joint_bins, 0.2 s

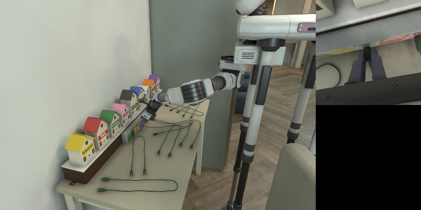R joints -72 96 112 122 -53 -52 -67, 733 100 39, 51 1 -86, 1 -100 0, 12. Torso joints 667. Base. Camera 257 1086 642, 32 -86 -40, -94 -34 -3

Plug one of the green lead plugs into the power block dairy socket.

128 128 128 128 128 128 128 64 128 128 128 128
